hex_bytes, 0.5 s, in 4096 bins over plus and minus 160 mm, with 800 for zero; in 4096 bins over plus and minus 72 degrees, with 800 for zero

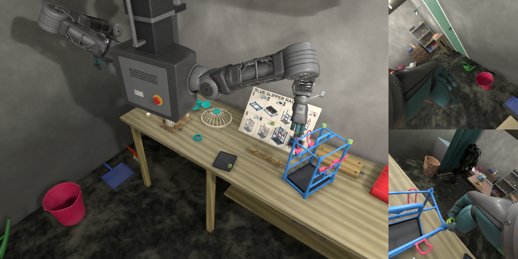R 448 755 887, 0 100 0, -33 0 -94, 11, tips 15 34 124, 24 60 125, 6 60 125, -10 42 56. L -544 625 1367, -1 100 0, 77 1 63, 26, tips 15 -26 124, 24 -68 126, 6 -67 125, -10 -40 66. Base. Camera 1078, -2 63 78, 100 3 0

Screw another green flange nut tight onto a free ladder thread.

808806828800800800FFF800800800800800800800800800800800800800800800800800800B87800800800800800800800800800800800800800800800
